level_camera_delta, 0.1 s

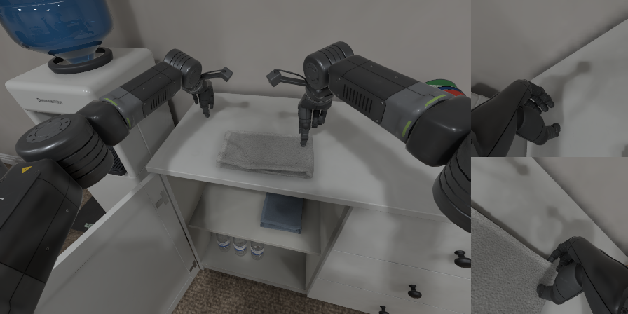R 162 392 489, -4 97 -24, 17 24 96, 28, tips 15 17 124, 15 76 125, 6 43 75, -10 40 66, -22 39 60. L -113 389 652, 1 100 9, -8 9 -99, 30, tips 14 -24 124, 21 -70 125, 4 -69 125, -13 -70 121, -28 -72 109. Camera 789, -4 68 73, 100 6 0

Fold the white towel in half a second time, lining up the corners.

R500499497499500501499t500500500i500500500m500499500r500500500l500500500 L500500500500500500500i501499500m500500500r500500500l500500500
